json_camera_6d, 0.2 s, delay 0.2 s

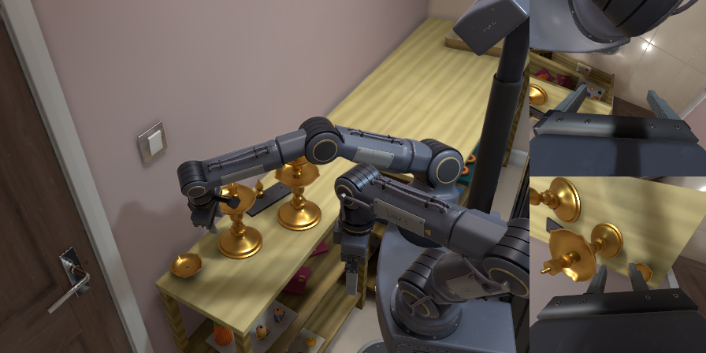R -132 122 1453, 16 52 84, -22 85 -49, 40. L 190 190 1132, 7 78 62, -24 62 -74, 110. Base. Camera 1970, -7 -78 -62
{"right": {"position": [-0.132, 0.122, 1.453], "rotation": [0.962, 0.106, -0.251, -0.220, 0.846, -0.486], "gripper": 0.040}, "left": {"position": [0.190, 0.190, 1.132], "rotation": [0.967, 0.097, -0.237, -0.245, 0.621, -0.745], "gripper": 0.110}, "base": [0.000, 0.000, 0.000]}

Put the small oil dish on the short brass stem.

{"right": {"position": [-0.141, 0.152, 1.462], "rotation": [0.996, -0.084, -0.016, 0.066, 0.872, -0.485], "gripper": 0.040}, "left": {"position": [0.190, 0.190, 1.132], "rotation": [0.967, 0.098, -0.236, -0.245, 0.620, -0.745], "gripper": 0.110}, "base": [0.000, 0.000, 0.000]}
